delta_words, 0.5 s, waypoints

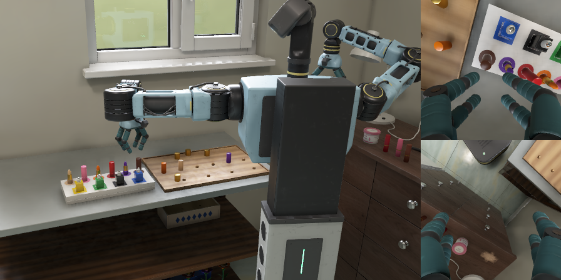R 459 430 1686, 0 100 0, -88 0 48, 112, tips 19 -66 131, 19 66 131, -19 66 131, -19 -66 131. L -270 644 1556, -1 100 0, -73 -1 -69, 30, tips 18 23 131, 19 -23 131, -19 -23 131, -19 23 131. Base. Camera 1552, 1 36 93, 100 -3 0

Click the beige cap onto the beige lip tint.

R right 0 tipaway 0r500500500 L right 141 down 20 away 66 cw 1 open 2t500501500i500499500m500499500r500501500 B500500500
